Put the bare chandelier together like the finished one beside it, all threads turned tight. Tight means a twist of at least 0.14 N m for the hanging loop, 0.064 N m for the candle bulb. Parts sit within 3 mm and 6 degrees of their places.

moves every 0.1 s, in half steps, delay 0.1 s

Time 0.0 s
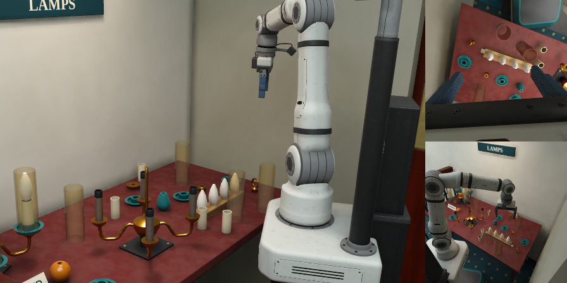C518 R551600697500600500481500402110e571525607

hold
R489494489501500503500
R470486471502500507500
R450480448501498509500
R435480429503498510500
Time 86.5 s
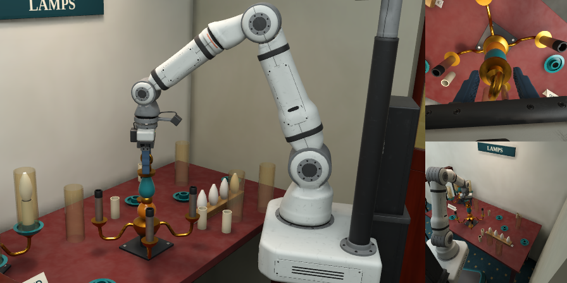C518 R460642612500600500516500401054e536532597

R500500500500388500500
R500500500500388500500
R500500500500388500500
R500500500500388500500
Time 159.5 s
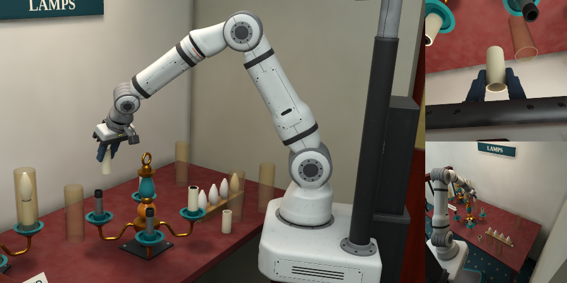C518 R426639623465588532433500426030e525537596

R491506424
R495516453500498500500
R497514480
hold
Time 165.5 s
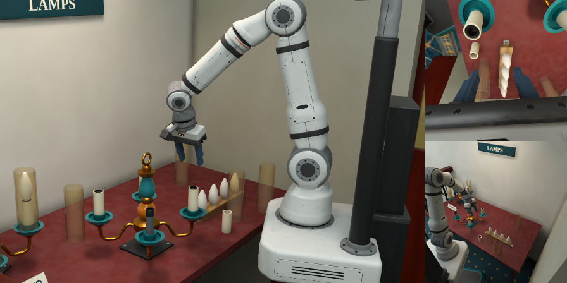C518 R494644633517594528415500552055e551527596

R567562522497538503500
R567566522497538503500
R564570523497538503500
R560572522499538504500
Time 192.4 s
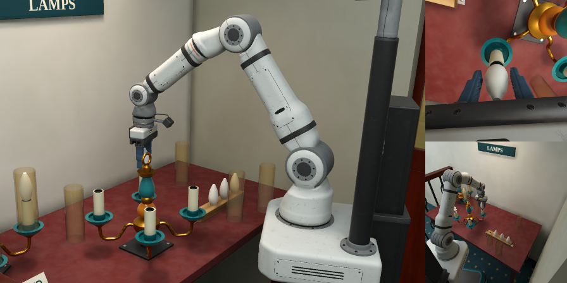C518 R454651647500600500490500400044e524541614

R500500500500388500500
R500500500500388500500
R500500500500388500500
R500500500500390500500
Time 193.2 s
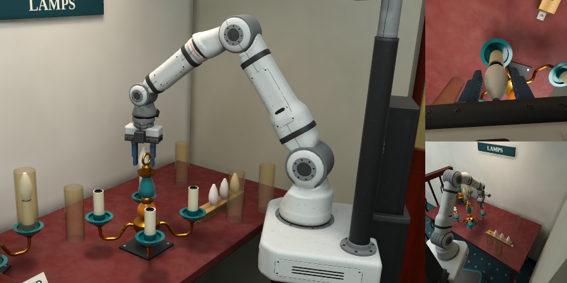C518 R454651646500600500600500498044e524541614

R500500500500388500500
R500500500500390500500
R500500500500396500484
R500500500500432500500
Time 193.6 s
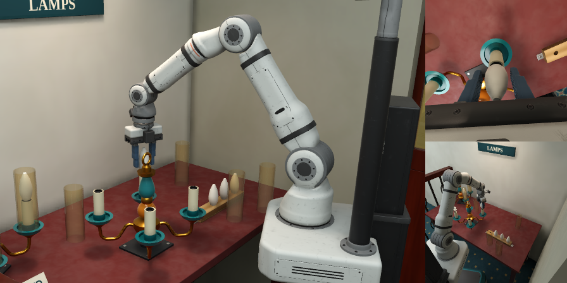C518 R453651646500600500577500564044e524541614

R500500500500480500500
R500500500500540500500
R500500500500586500500
R500500500500608500500
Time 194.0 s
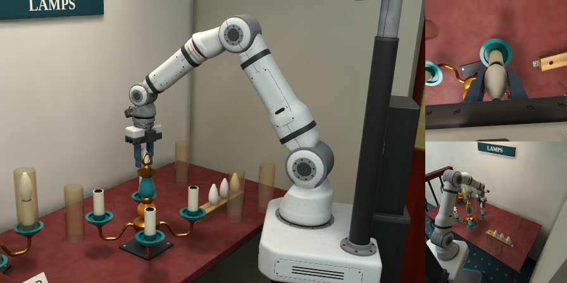C518 R454651647500600500583500556033e523541614

R500500500500612500495
R498500499500614500500
R498500499500614500500
R498500499500612500500
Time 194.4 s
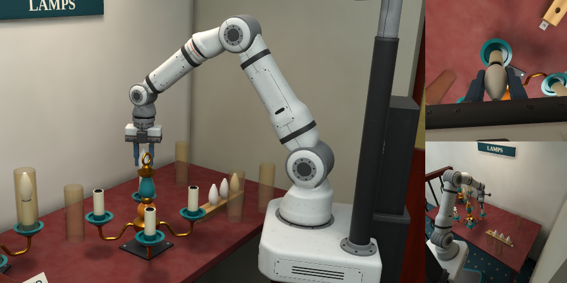C518 R454652647500600500599500486033e523541614

R498500499500612500500
R500500500500612500500
R500500500500612500500
R500500500500612500500
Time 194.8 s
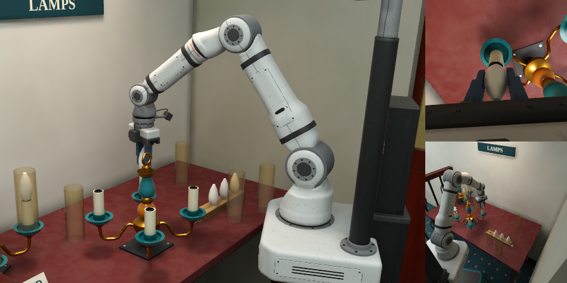C518 R454652646500600500556500417033e524541614

R500500500500612500500
R500500500500612500500
R500500500501612498500
R500500500501614498500
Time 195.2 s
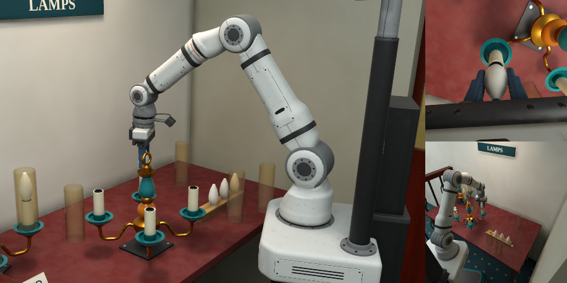C518 R454652646500600500477500403033e524541614

R500500500500614500500
R500500500502612501500
R500500500502612501500
R500500500500612500500
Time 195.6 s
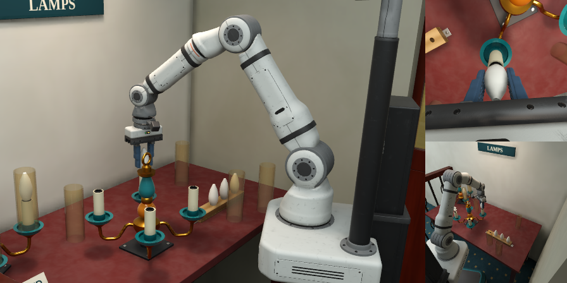C518 R454652646500600500408500461033e524541614

R500500500500612500500
R500500500500612500500
R500500500500612500500
R500500500500612500500
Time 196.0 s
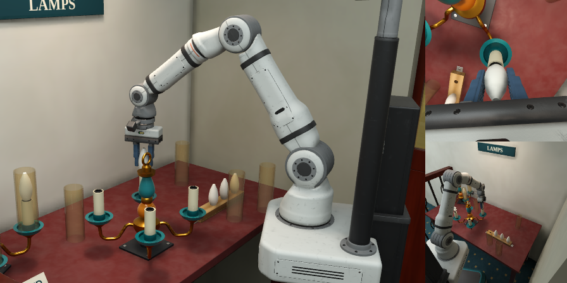C518 R453652646500600500405500532033e523541614

R500500500500614500500
R500500500500614500500
R500500500500612500500
R500500500500612500500
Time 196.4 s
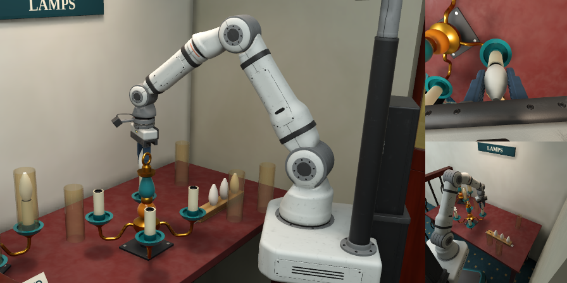C518 R453652646500600500460500592033e523541614

R501500498500604500500
R501498498500566500500
R501498498500526500500
hold
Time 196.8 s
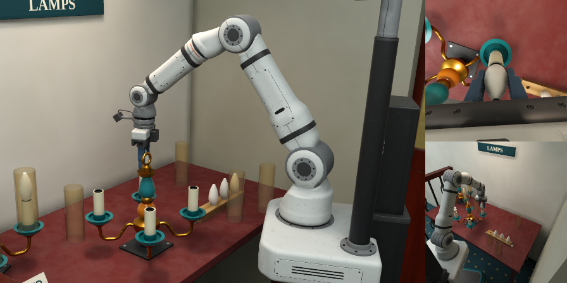C518 R453652647500600500519500598033e523541614

hold
R501498498500496500512
R501498498500486500500
R501498498500450500500
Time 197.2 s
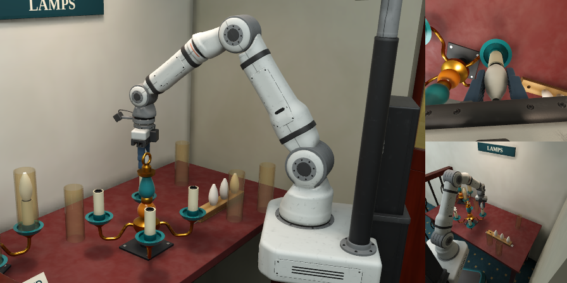C518 R453652647500600500518500598033e523541614

R500498500500412500500
R500500500500392500500
R500500500500388500500
R500500500500388500500
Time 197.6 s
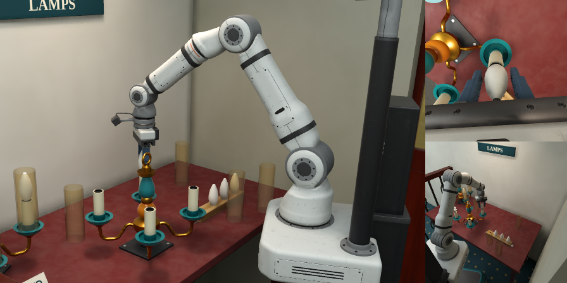C518 R453652646500600500447499585045e524541614

R502500501500388500500
R502500501500388500500
R500500500500388500500
R500500500500388500500
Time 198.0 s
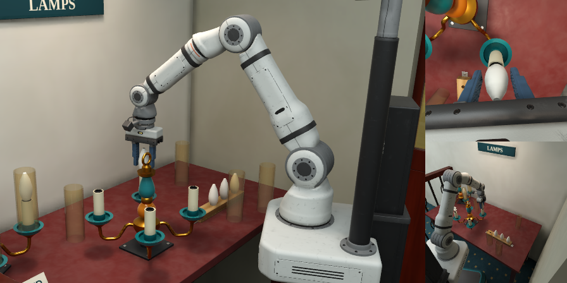C518 R454652646499600500404499528045e524541614

R500500500501388498500
R500498500501388498500
R500498500500388500500
R500500500498390499500
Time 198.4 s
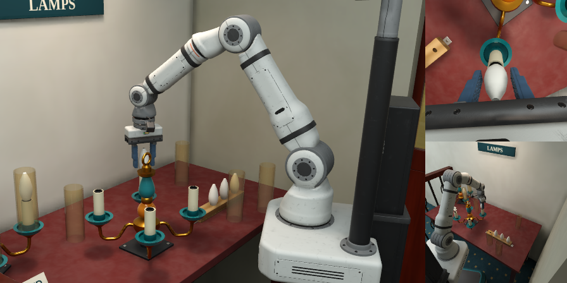C518 R453652646500600500415500448045e523541614

R502500501500390500500
R500500500500388500500
R500500500500388500500
R500500500500388500500
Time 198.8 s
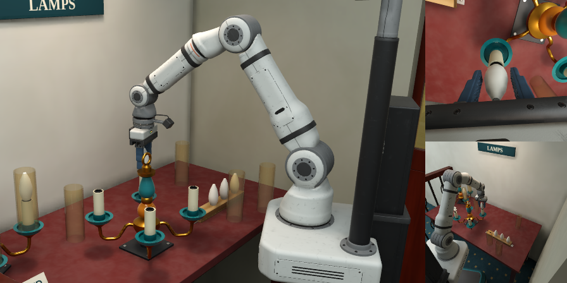C518 R454652646500600500480500402045e524541614

R500500500500388500500
R500498500500388500500
R500498500500388500500
R500500500500388500500
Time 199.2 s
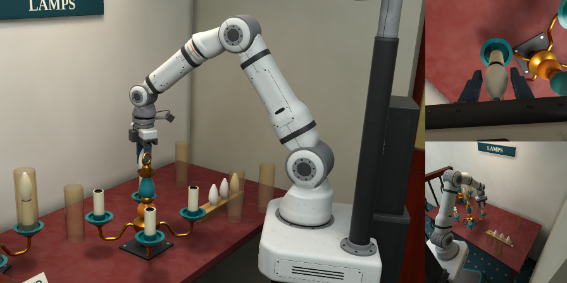C518 R453652646500600500559500419045e523541614

R500500500500388500500
R500500500500388500500
R500500500500390500500
R500500500500390500500
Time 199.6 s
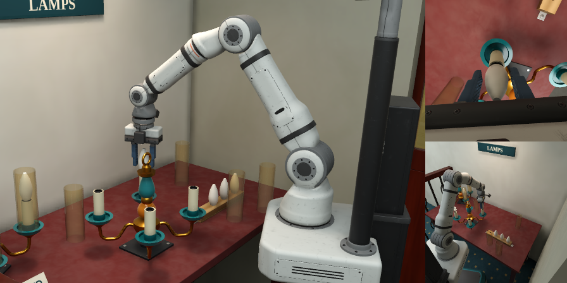C518 R453652647500600500599500488045e523541614

R500500500500388500500
R501500498500388500500
R501498498500396500484
R500498500500432500500
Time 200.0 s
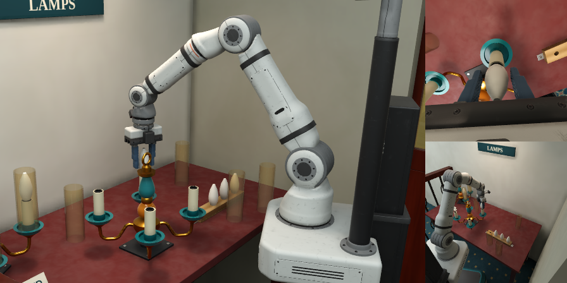C518 R453652646500600500570500571042e523541614

R500500500500478500500
R500500500500536500500
R500500500500582500500
R500500500500604500494
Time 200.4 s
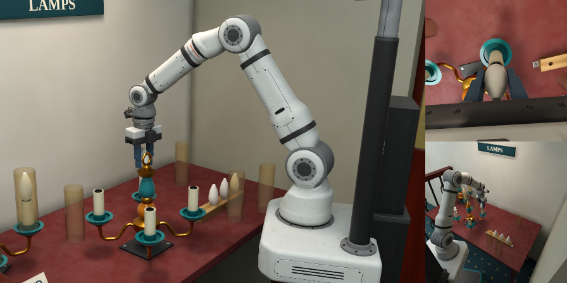C518 R454652646500600500582500558033e523541614

R500500500500608500500
R500500500500608500500
R500500500500608500500
R500500500502608501500
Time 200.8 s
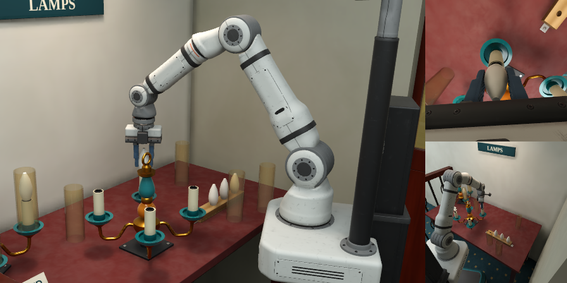C518 R454652646500600500600500491033e523541614

R500500500502608501500
R500500500500606500500
R500500500500606500500
R500500500500608500500
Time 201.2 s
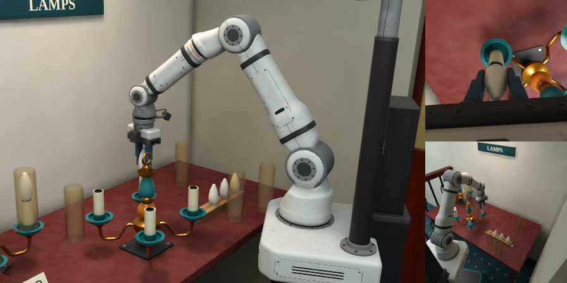C518 R454652646500600500564500423033e523541614

R500500500500608500500
R500500500500606500500
R500500500500606500500
R500500500500608500500
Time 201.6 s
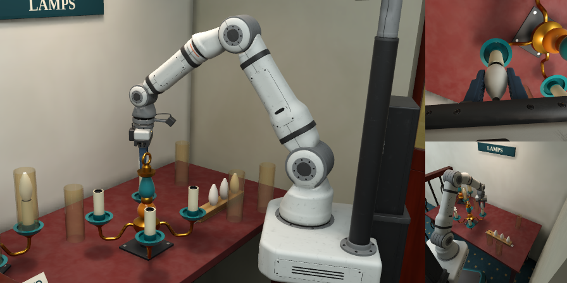C518 R454652646500600500480500402033e523541614

R500500500500608500500
R500500500500608500500
R500500500500606500500
R500500500500606500500
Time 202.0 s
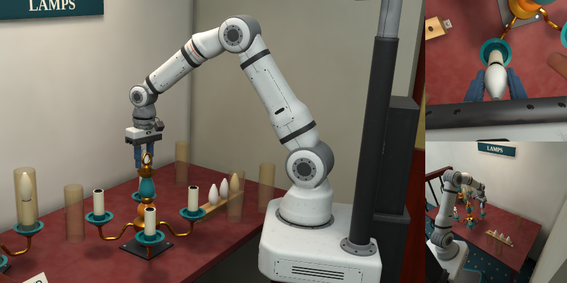C518 R453652646500600500422500438033e523541614

R500500500501608498500
R500500500501608498500
R500500500500604500500
R500500500500590500500
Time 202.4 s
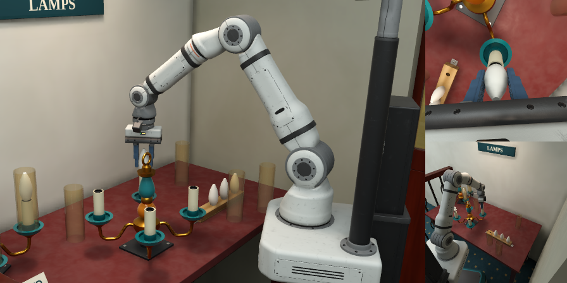C518 R453652646500600500401500511033e523541614

R500500500501576498500
R500500500501570498500
R501500498500564500500
R500500500500542500500
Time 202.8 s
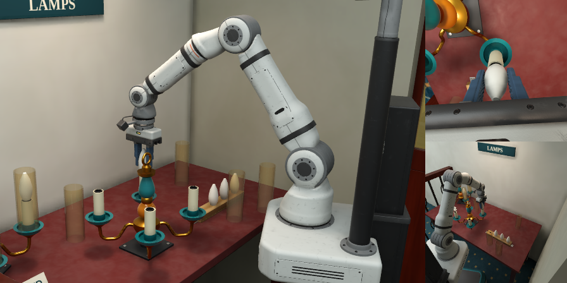C518 R454652646500600500422500562034e523541614

R500500500
hold
hold
R500500500499502502514
hold
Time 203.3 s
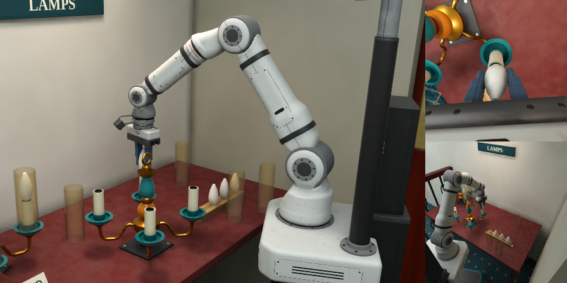C518 R453652646501600500429500571033e523541614

hold
hold
hold
hold
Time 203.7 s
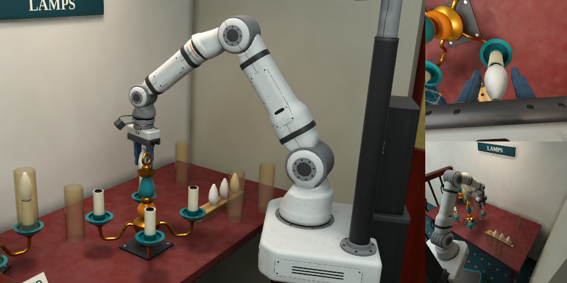C518 R453652646500600500430500571047e523541614

R502486501
R502460501500498500500
R512440507500492500500
R528432515500482500500
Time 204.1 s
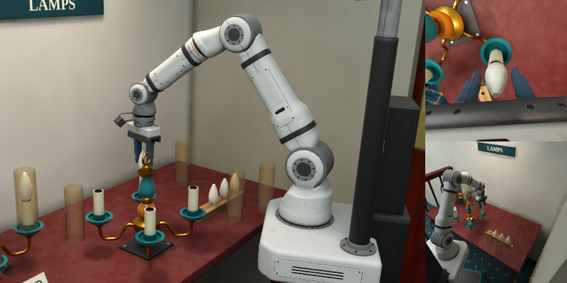C518 R454649647500600500430500571047e525540613

R548446530500474500510
R567472542500468500500
R580504549500464500500
R584526550500462500500
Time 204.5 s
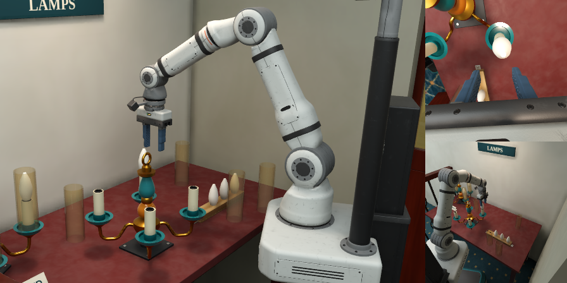C518 R463638652500600500418500557055e535535613

R585542551500462500500
R584550550501464498500
R582556549501466498500
R579562546500466500500
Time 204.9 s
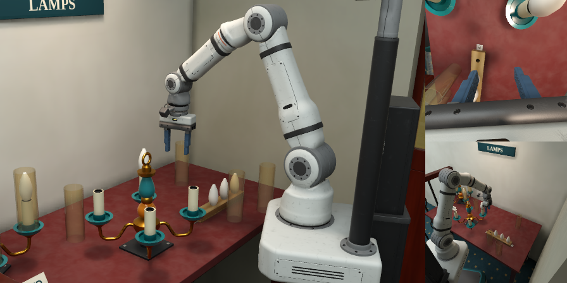C518 R481646663500600500406500533057e541533617

R579566546500468500500
R577568545501468498500
R573570544503468499500
R569574542502468501500
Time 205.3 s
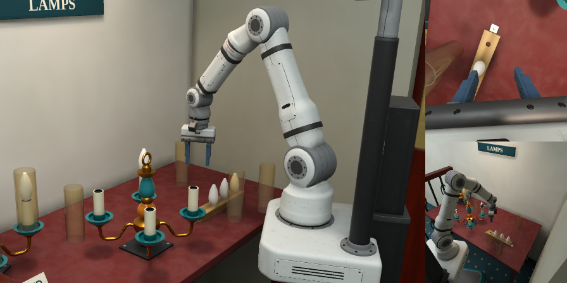C518 R500662675500600500400500506057e543537628

R557566535500470500500
R542554525500474500500
R523536513501482498500
R509516504
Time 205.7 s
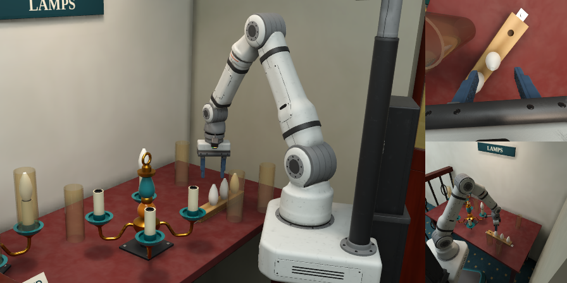C518 R510674681500600500401499487057e542541636

hold
hold
hold
R499516502
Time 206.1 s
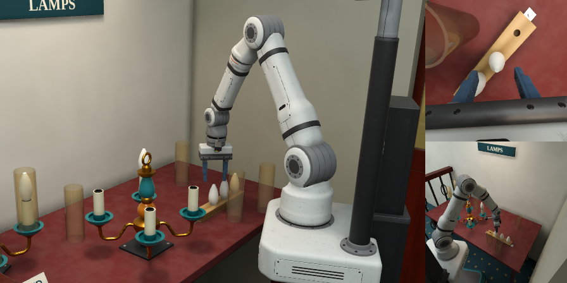C518 R511676682500600500401500484057e542542637

R499534502
R499548502
R500554500
R500552500
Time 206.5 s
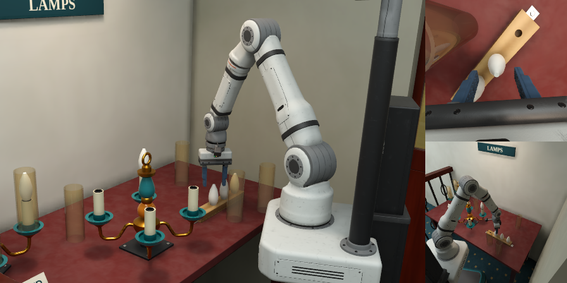C518 R511684682501600500401500484057e538547643

R500548500
R500538500
R500528500
R500514500
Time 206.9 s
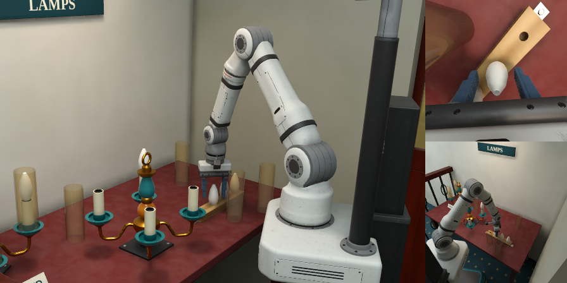C518 R511694682501600500401501484057e535552648

hold
hold
R500500500502500501472
R500500500
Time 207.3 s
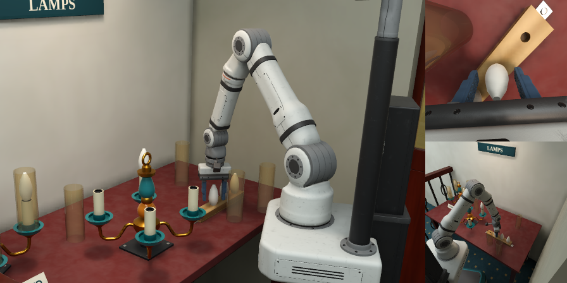C518 R511695682500600500401500484057e535553648

hold
hold
hold
hold
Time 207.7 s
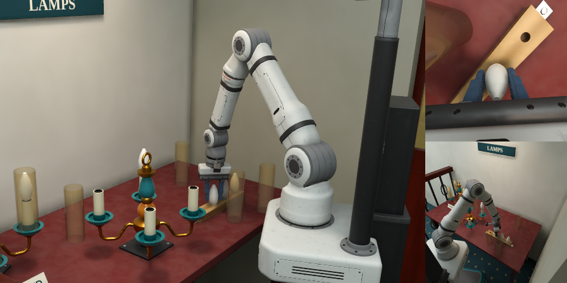C518 R511695682500600501401500484032e535553648

hold
hold
R500480500500500500496
R500460500
R498444493500494500500
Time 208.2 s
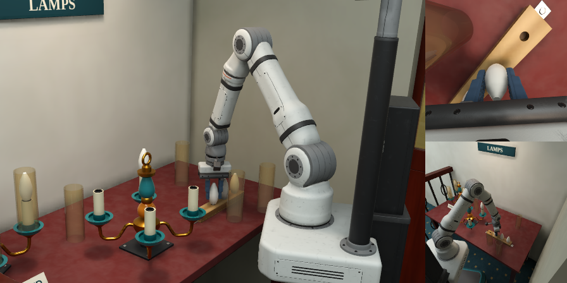C518 R511691682500600501401500484032e536550646

R497436481498486499500
R489428461498476499500
R484424442500470500500
R481426428500466500500
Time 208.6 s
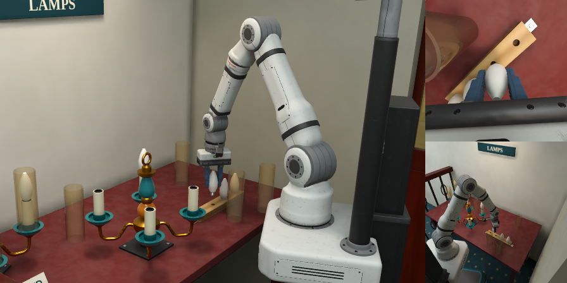C518 R510678676500600500404500471032e540543637

R479430423500466500500
R478434420498466499500
R478438418498464499500
R478442418498464499500
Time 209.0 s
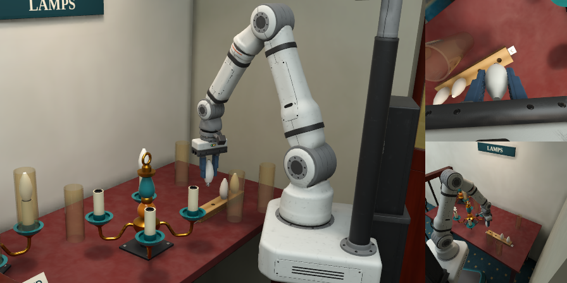C518 R505663659500600501414501448032e546533620

R477444416497464501500
R475446415497464501500
R475448415500464500500
R476452418500464500500
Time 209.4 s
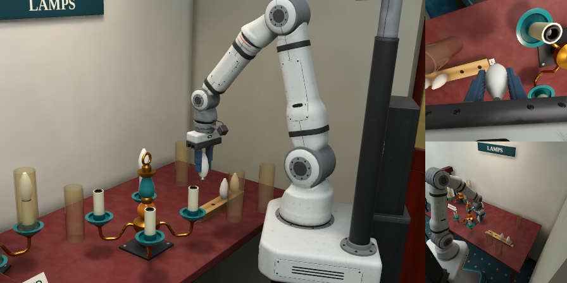C518 R501651641500600501432501427032e553527605

R478456418498464499500
R479462423498466499500
R480472430498466499500
R484486448499472502500
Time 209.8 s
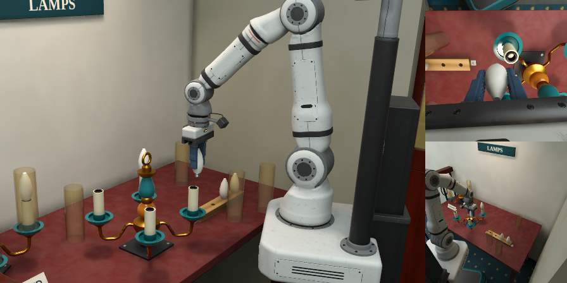C518 R496642624500600501453501412032e561525596

R490498470499480502500
R496502488
R497502497498496499500
hold
